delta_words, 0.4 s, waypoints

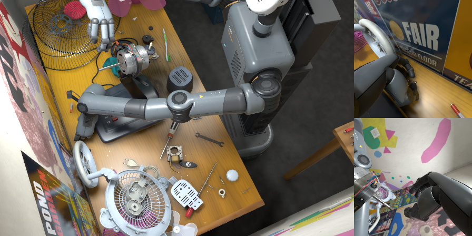R -193 864 584, -20 81 -55, 56 -36 -75, 39, tips 17 19 124, 26 75 124, 6 75 124, -13 41 67. L -350 1382 503, -30 94 16, 9 -13 99, 5, tips 17 -31 108, 25 -61 109, 6 -44 75, -13 -40 67. Base. Camera 1384, 3 93 38, 100 -4 0

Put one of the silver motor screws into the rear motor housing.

R right 0 tipaway 0 open 1t500500500i500499501m500500500r500500501 L down 5 near 1 open 1t500500500i500500500m500500501r500500500 B500500500
